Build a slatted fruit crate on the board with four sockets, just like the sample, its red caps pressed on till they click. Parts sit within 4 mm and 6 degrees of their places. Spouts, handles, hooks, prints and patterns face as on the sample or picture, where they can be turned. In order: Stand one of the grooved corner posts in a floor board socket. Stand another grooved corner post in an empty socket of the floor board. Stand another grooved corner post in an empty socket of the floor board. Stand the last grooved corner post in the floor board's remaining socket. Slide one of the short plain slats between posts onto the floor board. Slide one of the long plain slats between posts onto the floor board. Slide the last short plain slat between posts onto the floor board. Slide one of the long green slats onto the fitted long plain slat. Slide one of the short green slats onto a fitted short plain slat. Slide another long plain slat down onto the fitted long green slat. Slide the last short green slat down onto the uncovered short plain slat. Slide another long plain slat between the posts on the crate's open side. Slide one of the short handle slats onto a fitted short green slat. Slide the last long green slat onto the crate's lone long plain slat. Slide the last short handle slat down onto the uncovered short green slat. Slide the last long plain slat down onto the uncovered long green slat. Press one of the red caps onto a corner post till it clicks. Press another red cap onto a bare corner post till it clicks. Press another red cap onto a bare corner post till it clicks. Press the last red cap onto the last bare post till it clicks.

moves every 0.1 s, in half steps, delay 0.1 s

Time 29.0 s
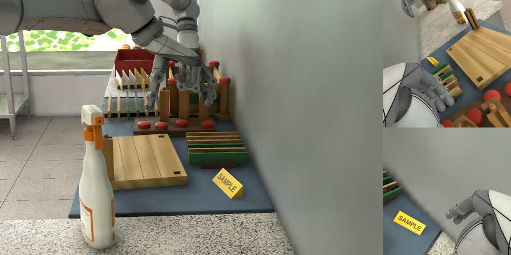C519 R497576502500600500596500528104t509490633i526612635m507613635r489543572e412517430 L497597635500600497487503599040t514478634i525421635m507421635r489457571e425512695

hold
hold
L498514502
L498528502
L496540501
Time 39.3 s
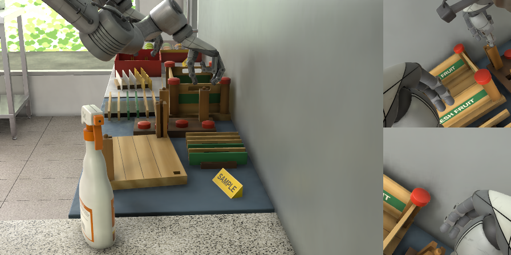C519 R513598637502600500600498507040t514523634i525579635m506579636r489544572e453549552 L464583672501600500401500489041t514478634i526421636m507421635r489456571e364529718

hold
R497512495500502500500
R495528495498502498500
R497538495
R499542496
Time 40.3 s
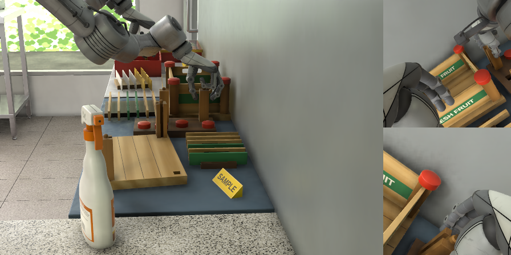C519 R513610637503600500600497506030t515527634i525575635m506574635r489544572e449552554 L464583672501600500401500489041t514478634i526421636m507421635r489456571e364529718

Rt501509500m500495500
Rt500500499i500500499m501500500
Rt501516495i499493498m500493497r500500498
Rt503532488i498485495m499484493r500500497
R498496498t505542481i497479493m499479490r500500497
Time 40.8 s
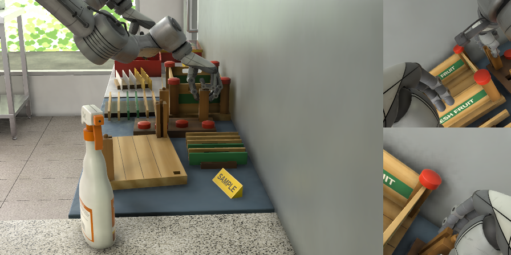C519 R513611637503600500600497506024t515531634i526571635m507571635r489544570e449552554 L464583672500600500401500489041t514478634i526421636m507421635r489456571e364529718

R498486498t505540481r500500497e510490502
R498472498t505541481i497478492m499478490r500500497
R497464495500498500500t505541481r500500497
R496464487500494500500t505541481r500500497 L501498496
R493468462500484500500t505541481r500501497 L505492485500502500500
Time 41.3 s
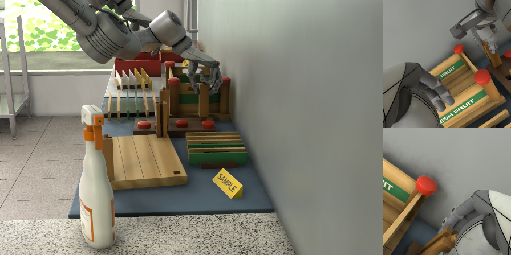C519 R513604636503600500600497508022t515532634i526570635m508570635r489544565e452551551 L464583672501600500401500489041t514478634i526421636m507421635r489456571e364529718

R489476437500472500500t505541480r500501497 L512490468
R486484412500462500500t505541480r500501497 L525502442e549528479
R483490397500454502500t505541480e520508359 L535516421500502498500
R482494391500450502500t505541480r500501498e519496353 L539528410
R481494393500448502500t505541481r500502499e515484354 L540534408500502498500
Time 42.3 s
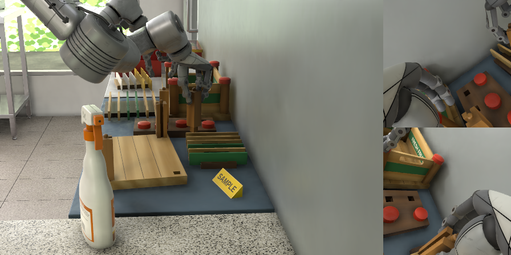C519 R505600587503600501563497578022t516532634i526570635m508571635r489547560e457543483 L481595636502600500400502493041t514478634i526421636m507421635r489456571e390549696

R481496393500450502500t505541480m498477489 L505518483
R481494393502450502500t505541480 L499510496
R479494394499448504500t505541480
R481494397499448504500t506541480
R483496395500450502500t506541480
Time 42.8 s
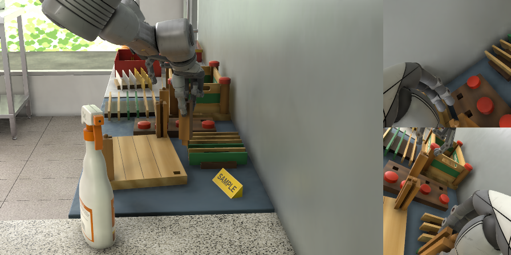C519 R499599559502600502521498598022t516532634i526570635m509571635r489547560e460516461 L482597634502600500400502493041t514478634i526421636m507421635r489456571e391551694

R485496395500452502500t506541480
R484494399500454502500t506541480
R485492418500460502500t506541480
R485496436500468502500t506541480
R491506462500480502500t506541480
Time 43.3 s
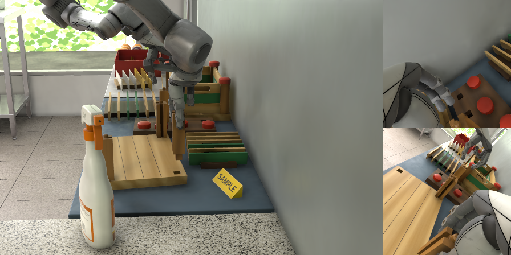C519 R496599536501600503484497599022t516532634i526570635m509571635r489547560e458499453 L482597634502600500400502493041t514478634i526421636m507421635r489456571e391551694

R495516481498490502500t506541480
R499514494t506541480
Rt506541480
Rt506541481
Rt506541481
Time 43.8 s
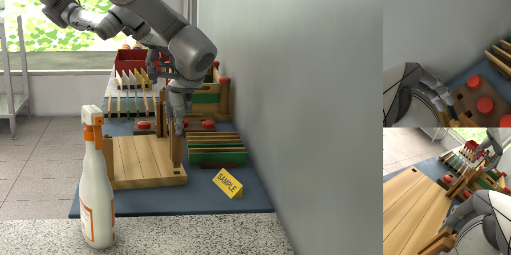C519 R496601533500600502479498598022t515532634i526570635m509571635r489547560e458501453 L482597634502600500400502493041t514478634i526421636m507421635r489456571e391551694

Rt507541481
Rt507541480
R497498504t507541480 L497500504
R497498506t507541480
Rt507541480 L497498504
Rt507541480
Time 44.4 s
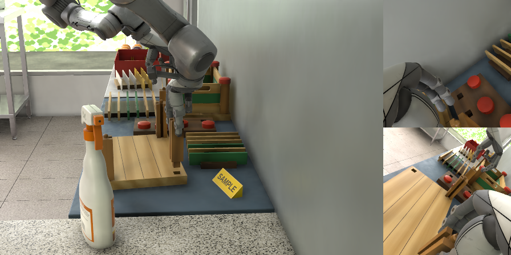C519 R495601534500600502480498598022t515532634i526570635m509571635r489547560e458501454 L482597634502600500400502493041t514478634i526421636m507421635r489456571e391551694

Rt507541480 L498498502
Rt507541480
R498500502t507541480
R498506502502502500500
R498512502
R498512500502502498500
R500508500
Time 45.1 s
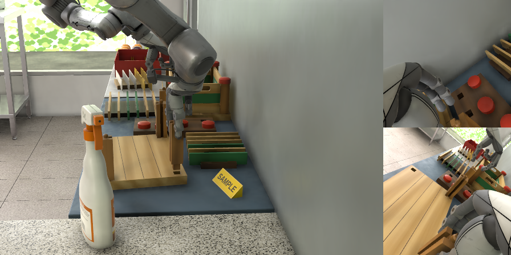C519 R496604534500600503481497598022t515532634i526570635m509571635r489547560e458503454 L482597635502600500400502493041t514478634i526421636m507421635r489456571e391551694

hold
hold
hold
R496502501
R496508501500502500500
R496510501m497476488
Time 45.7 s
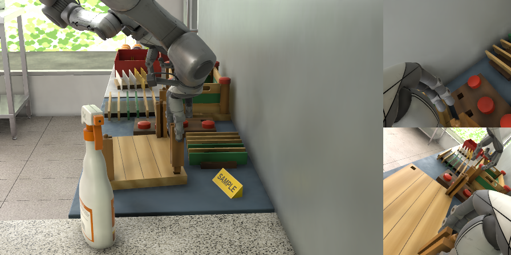C519 R496605534500600504481496598022t515532634i526570635m509571635r489547560e458504454 L482597635502600500400502493041t514478634i526421636m507421635r489456571e391551694

R498512502
R498514502
R496520501i497480493m494476488
R498524502
R496528499
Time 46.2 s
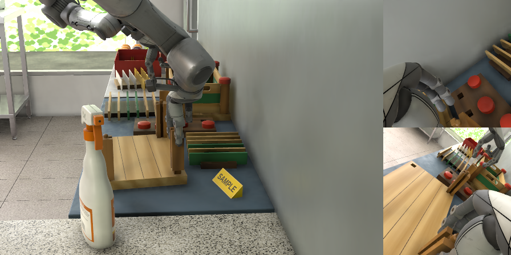C519 R496608534501600504482496598022t515531634i527570635m504570635r489547560e458506455 L482597635502600500400502493041t514478634i526421636m507421635r489456571e391551694

R496532499500500500500t505542480i496479492m504480491
R496536497t505543480
R496534497t505543480
Rt505542481
Rt505542481
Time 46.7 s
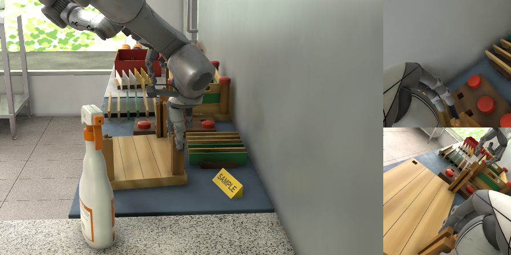C519 R496611534501600504482496598022t515531633i525569635m507569635r489547560e458508456 L482597635502600500400502493041t514478634i526421636m507421635r489456571e391551694

Rt505542481
R496516497t504533488i498484495m499484494 L500502500
R496508497t501512497i499495498m500494498 L500514498
R496498499t500499500i499500500m501500500 L500528498500500498500
R496496499i500501500m501500500 L500538498
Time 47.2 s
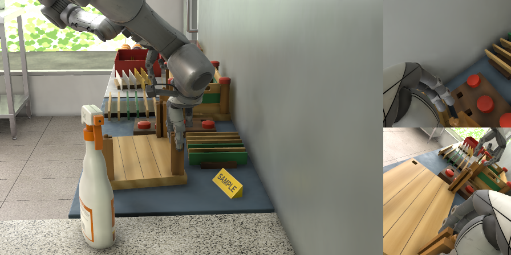C519 R496610534501600504482497598024t515530634i525570635m506570635r489547560e458508455 L482599635502600500400502493041t514478634i526421636m507421635r489456571e390552694

Rm500500499 L498542500
Rt500500499m499500500 L498538502
R496494499t500498500i500502500m499502500 L496532501t500498500i500503500m500502500
R496478499t499494500i500507500m500506500r500499503e506484501 L496520501t501494500i500507500m500505500
R498462502i500507500m500507500r500497506 L498512502t501491500i500510500m500508500
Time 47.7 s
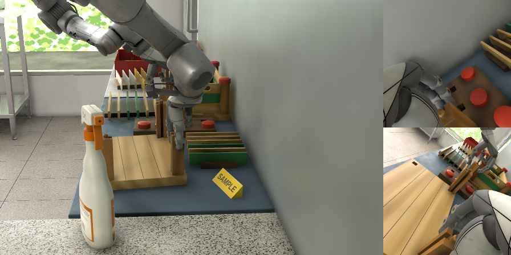C519 R496609534501600504482496598032t515526633i526574635m506574635r489547561e458506455 L482610634503600500400503493036t514476634i526424636m507423635r489456571e387556690

R498448502t499497501i500504500m501504500r500497507 Lt502490500m500510500
R499444506i500500501r500498507 Lt501496500i500507499m500505500
R506458521t500501500i500499500m500499500 Lt500493498i499506498m500503498
R514480545502502500500t500503500m500498500r500500503 Lt502476492i498513496m499510495r500500498
R523502571502504500500t501506500i500496500m500495500 Lt505460483i497520493m499517492r500500497
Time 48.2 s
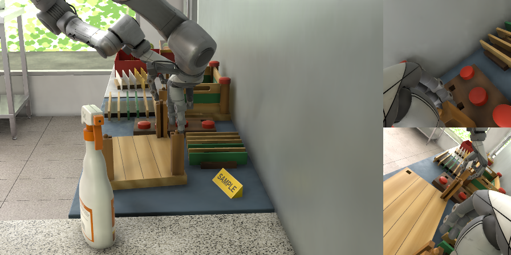C519 R497598538501600504482496598037t514524634i526577635m507577635r489543570e459501455 L482610634503600500400503493024t515471634i526431636m507430635r489456571e387556690

R528516591502504502500t501508500i500493500m500492500e547532566 L500496502t505457479i496523491m499519491r500500497
R532524600500506500500t502510500i500490500m500490500 L498486502t505457480i496524491m499521491r500500497
R532528602500506500500t501504500i500494500m500495500 L498474502t505458480r500500497
R530530599502504498500t500503500i500495500m500496500 L494466499500502500500t505458480r500500497e512484514
R532528600502504498500t500502499m500498499 L491464492500508500500t505458480r500499497
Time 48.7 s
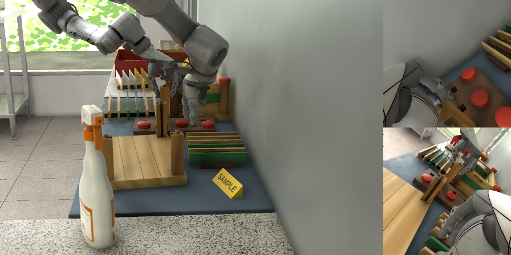C519 R505604560499600505486495599018t516533634i526568636m507568635r489543571e469508469 L482607635503600500400503493022t515469634i526430636m506430635r489456566e387555691

R533528598502506498500t501516495i499492497m499492497r500500498e531540593 L478468478500522500500t505458480r500499497
R533528598502506498500t500501500i500499500m500499500r500500501e526538599 L463476460500536500500t505459480r500499497
R533528598502506498500t500504499i499497499m500498499r500500499e520540601 L449482446500548500500t505459481r500499497
R529528595502506498500t500513495i499492497m500494497r500501498e513542602 L440488438500556500500t504459481m500520491
R526524580t499497501i500501500m500501501r500500501 L437492433498560500500t504459481r500499499
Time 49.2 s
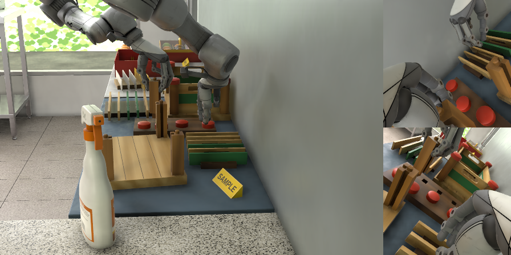C519 R515613589499600507491493599000t518544631i525560633m507561633r489544570e477521499 L472600624504600500404503527022t515469634i526430636m507430635r489454561e388548698

R521518561500504498500t499503499i500499500m500499500r500500499 L437494433498560502500t504460482
R511518537t498490504i501506503m500505503r500500502 L439494434500560502500t504460482i496523491
R503518517i501504501r500500501 L439496432500560502500t504461482m498519491
R500512502 L438496431498562502500t504461483i496522492
Ri500501500 L438494431498562502500t504462483e557456502
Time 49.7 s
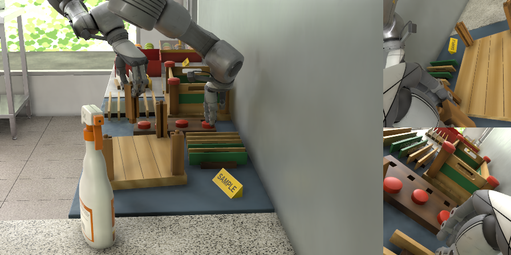C519 R518618598499600507493493600011t516537634i526565635m507564635r489544571e476525510 L458600608503600499428503569022t515469634i526431636m508430635r489454561e392542701

Rt500499500m500501500 L439494432500560500500t504461482e566454496
L441494434500558500500t504461482
L448496441500552502500t504461482i497523491
L458500453500542502500t504461482
L473510471500526502500t504461482
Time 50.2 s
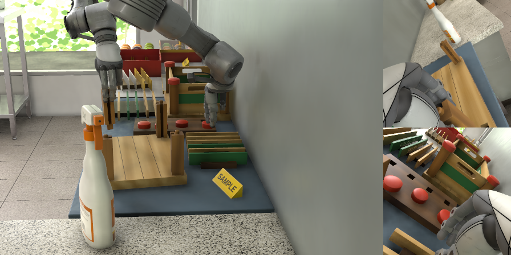C519 R519618598499600507493493600013t516536634i526565635m507565635r489544571e476526510 L443599591502600498473503596022t515469634i524430636m507430635r489454561e410532698

L485516485498514502500t504460482i498524491m499520491
L493512495t504460482
Lt504460482
Lt504460482i496522491
L498500500t504461483i496522492m497519491
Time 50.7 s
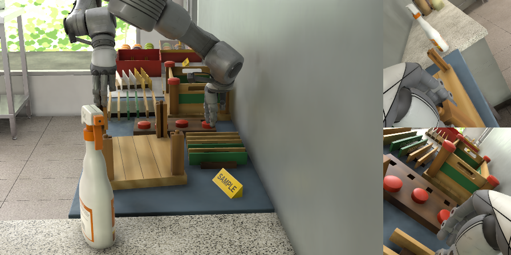C519 R519618598499600507493493600013t516536634i526565635m507565635r489544571e476526510 L441601589501600497479503598022t515469634i527431636m508430635r489454561e411532697

Lt504462483i496521492
Lt503462483
Lt503462484
Lt504461482i497523491
L498500498t504460482m500519491
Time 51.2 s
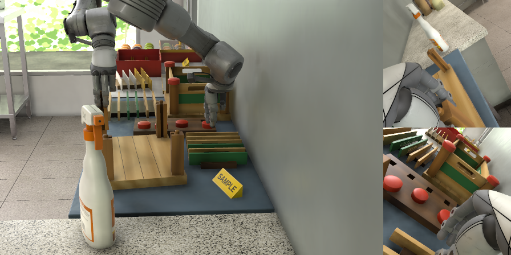C519 R519618598499600507493493600013t516536634i526565635m507565635r489544571e476526510 L441602589501600497479503598022t515469634i526431636m506430635r489454561e411532697

Lt504460482
Lt504460482
Lt503460482
L496500499t503461482
L496504499502498502500t503461483i496522492
L496508499t503461483
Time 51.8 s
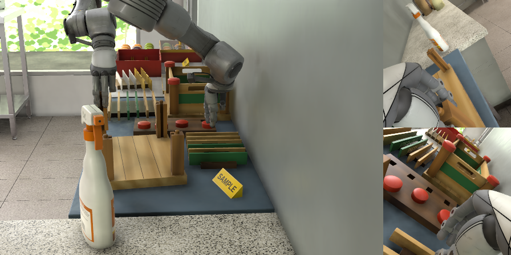C519 R519618598499600507493493600013t516536634i526565635m507565635r489544571e476526510 L441602589501600497479503598022t515469634i527431636m506430635r489454561e411532696

L498510500t503461483
L498506498502498500500t503461483
Lt503461483
L496498499500500500500t503462483
Lt503462483m500518492
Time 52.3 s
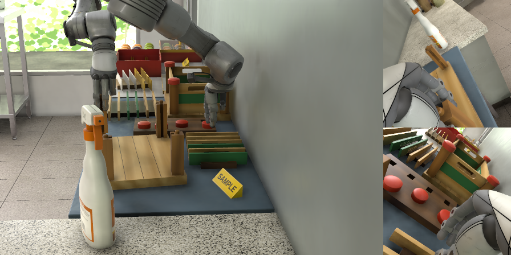C519 R519618598499600507493493600013t516536634i526565635m507565635r489544571e476526510 L441604589500600498478502597022t515469634i527431636m506430635r489454561e411533695

Lt503462484
L498502500t503461483
L498506500498500500500t503462483
L498510500t503462484i495521492
L498512502t503463484
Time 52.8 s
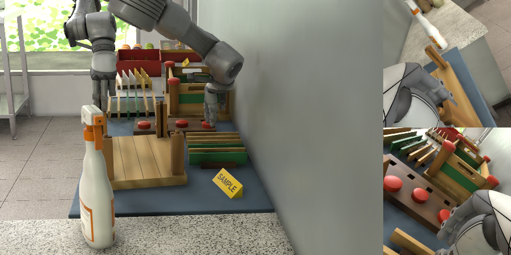C519 R519618598499600507493493600013t516536634i526565635m507565635r489544571e476526510 L441605589500600497478503598022t515469634i527431636m508430635r489454561e411534695

L498514500t503463484
L498516500t503462484
L498522502t504462483
L498528502t504461483i497522492m498519492
L498532502t504461482i497523491
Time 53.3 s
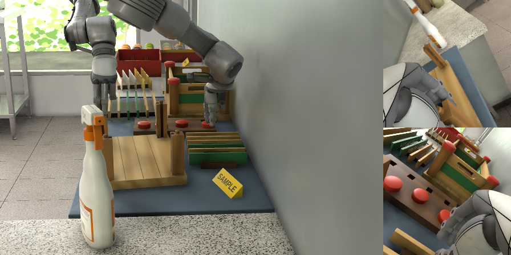C519 R518618598499600507493493600013t516536634i526565635m507565635r489544571e476526510 L441608588501600497478503598022t515469634i526431636m508430635r489454561e410535695

L497534504t505458481i496523491m498520491
L497532504t505458481i495523491
Lt505458480
Lt505458480
Lt505458480m498520491
Lt505458480
R500506500 L496514501t502477493i498512496m500511496
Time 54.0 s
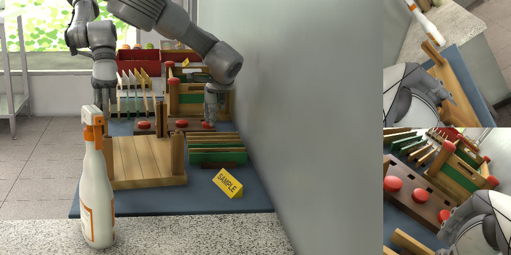C519 R518618598499600507493493600013t516536634i526565635m507565635r489544571e476526510 L441610589501600497478503598022t515469634i527431636m506430635r489454561e409537694

R500522500502500500500 L496504501t500499500i500500501m501500500
R498536500 L496498501t500501500i500499500
R496542499 L496498501m500499500
R496534501 Li500500499
R496522501 Lt500500499i500499500m500499500
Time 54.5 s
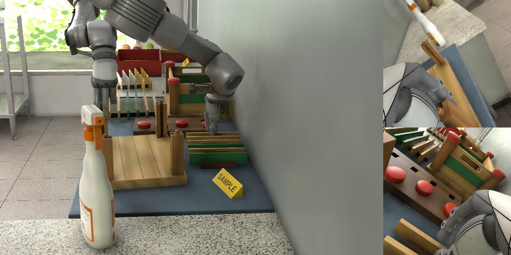C519 R519627598499600508493492599013t516536634i526565635m507565635r489544571e473533515 L441610589500600497478503598027t515472634i527429636m507428635r489454561e409537694

R496510499 L496488499t499504500i500495500m500496500
R496504499 L498470500t499506500i499491500m500492500r500502505
R498500500t501504500i500497500m500496500 L498452500t499504501i499494500m500494500r500503507
Rt501505500i500495500m500495500 L498438500i499498499m500498500r500502507
Rt501506500i500495500m500495500 L501438514500492502500m500501500r500500505
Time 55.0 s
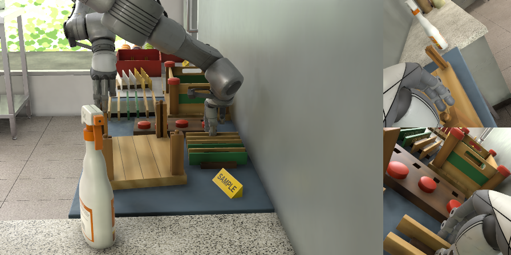C519 R519628598499600508493492599008t516538635i526563635m507562635r489544571e472534516 L441601589500600497478503597039t514477634i526421636m507421635r489457567e411532696

Rt501505500i500495500m500495500 L509450538500480502500i500501500r500500504
Rt500501500i500498500m500499500 L516472568498468500500t501495500i500504500m500503500
Rt501508497i499497498m500497498r500500499 L520498591498460498500t501492500i500507500m500506500
R496494499t502515494i498494497m500494496r500500497 L521518604498454498500t502489500i500509500m500509500
R496480499t502520492i498492496m499491495e509484496 L523528606500452500500t501495500m500510500
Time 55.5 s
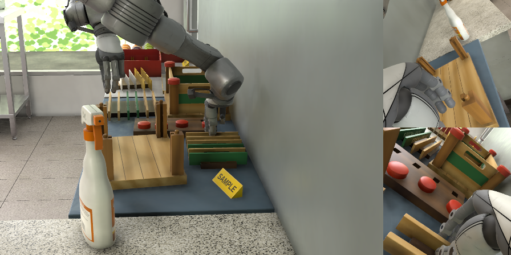C519 R518628598499600507493492599003t517541634i526560635m507560635r489544570e472534515 L446596607501600496450504587025t515469634i526429635m507428635r489457571e395530709

R498466498t502519493r500500497 L523530604500450500500t501496500i500505500m500505500
R498460498t502518493r500500497 L524528602500450498500t500499500i500501500m499500500
R496450497t502518493i498491497r500500497 L523530604501450496500t501494498i499503499m499502499r500500499
R494432499t501518493r500500497 L523530604501450496500t500499500i500501500m500502500r500500501e429514509
R484416497t501518493r500501497 L525532604500450498500t500497500i500501500m500501500r500499500e438516503
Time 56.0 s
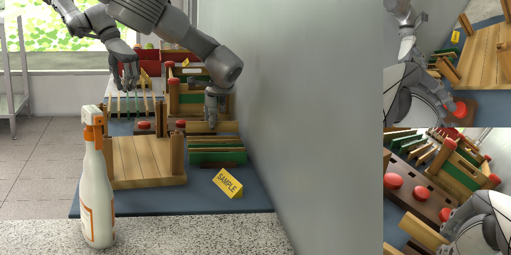C519 R518619598499600508493492599002t517542634i525560635m506560635r489544566e476528511 L452603632503600496420505560013t516463634i525434635m506433635r489457571e376534714

R472404495500498500500t501518494r500501497 L525530604500452498500t500492498i500504499m500503499r500500498
R452406493500496500500t501518494r500501497 L523530604502452498500t500501500i500501500m500501500r500501500
R430420491500494500500t501518494r500501498e511438453 L524530602503450496500t499503501r500500501
R408444491500494502500t501518493r500501498e504450456 L524530602503450496500
R396470491500494502500t501518493r500502499 L524530600502452498500
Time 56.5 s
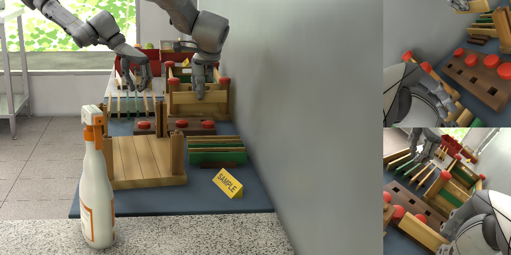C519 R504595597500600507490493599002t517541634i525560635m506559635r489546561e480508495 L459611662506600498401506516012t516464634i525435635m507435635r489456571e359539713

R388488491500494502500t501518493m500492497 L522526590502456498500
R386494489502492502500t501518493 L519522573502464498500
R386494489502492502500t501518493 L513518549502474498500
R388492489500492500500t500518493m500492496 L505520527502484498500
R396494491500494500500t500518493 L500516510
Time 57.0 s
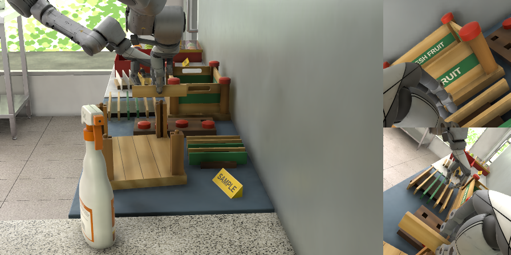C519 R478593595499600507484493598002t517542634i525560635m506560635r489547560e476512486 L464616679507600500401507489013t516464635i525435635m507435635r489456572e356544709

R414494494502494502500t500518493 L500508502
R438502495t500518493
R464516495t500518493
R484518497500498500500t500518493
R494510499t500518493
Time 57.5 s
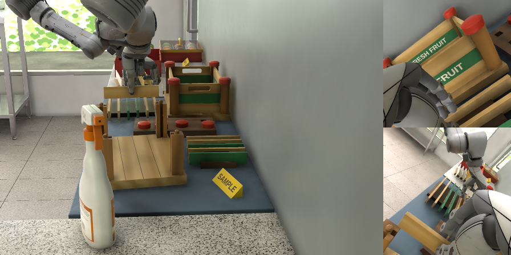C519 R461595594499600507481493598002t517541634i525560635m507559635r489547560e470522482 L464618680507600501401507487013t516464635i525435635m507435635r489456572e356546708

Rt500518493
Rt500518493
Rt500518493
Rt500518493
Rt500518493
R499500496t500518493 L500496498
Rt500518493
Rt500518493
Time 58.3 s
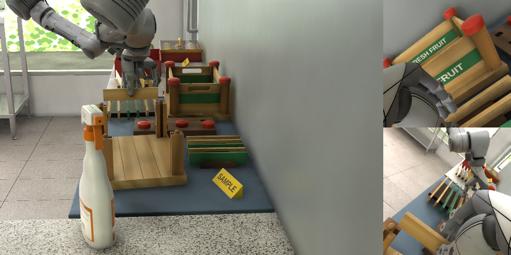C519 R461595593499600507480493598002t517541634i525560635m507559635r489547560e470522481 L464618680507600501401507487013t516464635i525435635m507435635r489456572e356546708

R498498498t500518493
Rt500518493
Rt500518493
R498498498501498506500t499518493
R499498496502494511500t499518493
R501500496500494510500t499518493
R500504498500496508500t499518493
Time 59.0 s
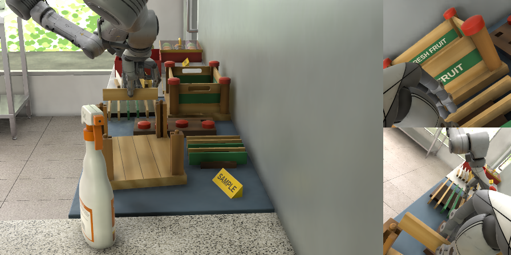C519 R461595593495600508479491597002t517541634i525560635m507559635r489547560e472519482 L464618680507600501401507487013t516464635i525435635m507435635r489456572e356546708

R500510500500498508500t499518493
R500514498499500506500t499518493
R502512500500500500500t499518493
R504510501501500496500t499518493
R502510500501500492500t499518493
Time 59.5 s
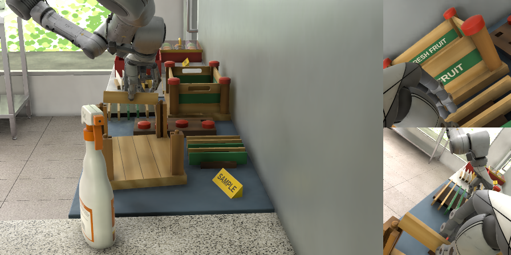C519 R462598593490599508477490597002t517541634i525560635m507559635r489547560e473517485 L464618680507600501401507487013t516464635i525435635m507435635r489456572e356546708

R498508500502500490500t499518493
R496506497501500492500t499518493
R495506495501500494500t499518493i499492497
R497506495501500494500t499518493
R497506493t499518493
